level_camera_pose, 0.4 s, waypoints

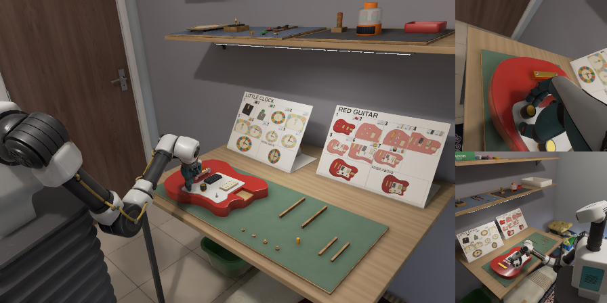R -198 654 1165, -1 100 1, -12 -1 99, 38, tips 15 20 125, 24 74 126, 6 72 125, -10 40 62, -22 40 57. Base. Camera 1504, -3 41 91, 100 8 0
R451663541499600501488499599038t500500500i500500500m500500500r500500500l500500500 B500500500

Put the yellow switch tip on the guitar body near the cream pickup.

R455651539504600502490498599036t500501500i500498500r500500503l501500502
